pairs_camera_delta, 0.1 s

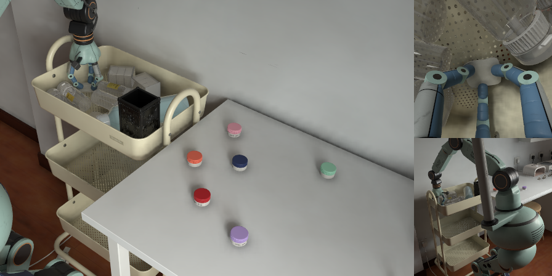R -378 -173 1539, -6 79 61, -81 -40 43, 30, tips 0 -23 147, 20 11 146, -20 11 146. Base. Camera 821, 6 -78 -62

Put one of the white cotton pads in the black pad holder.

position x=+0 y=+1 z=+1 grip=-6 thumb thumb_x=+0 thumb_y=+6 thumb_z=+0 index index_x=-4 index_y=-2 index_z=+0 middle middle_x=+4 middle_y=-2 middle_z=+0 | base forward=+0 left=+0 turn_left=+0.0
